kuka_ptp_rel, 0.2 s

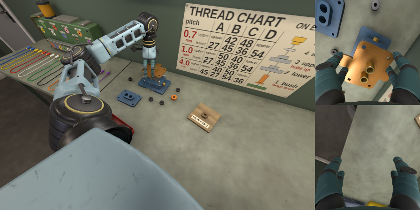R joints 168 50 -147 116 -47 87 172, 376 -248 270, -2 0 -100, 66 75 -1, 112, tips 19 -66 131, 19 66 131, -19 66 131, -19 -66 131. L joints 56 75 -44 85 -100 102 48, 460 492 112, 0 0 -100, 74 67 0, 108, tips 20 63 131, 19 -61 131, -19 -53 132, -19 52 132. Torso joints 682. Base. Head 47 52. Camera 105 56 515, 41 44 -80, 73 -68 0

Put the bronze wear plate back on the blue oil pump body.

L: PTP_REL {A1 -0.56, A2 0.09, A3 -0.17, A4 0.07, A5 0.02, A6 -0.72, A7 0.02}
L: GRIP(93.6)
